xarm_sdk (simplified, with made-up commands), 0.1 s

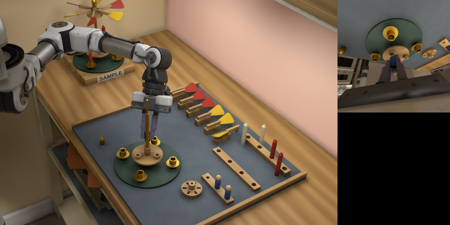R 580 -145 98, -37 -39 -84, 72 -70 0, 15. Base. Camera 69 -1061 973, 43 67 -60, 85 -52 2
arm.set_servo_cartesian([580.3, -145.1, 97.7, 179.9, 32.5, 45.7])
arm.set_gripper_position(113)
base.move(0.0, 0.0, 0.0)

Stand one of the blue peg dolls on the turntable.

arm.set_servo_cartesian([580.4, -145.1, 92.7, 180.4, 32.5, 45.9])
arm.set_gripper_position(0)
base.move(-0.2, 0.0, 0.0)
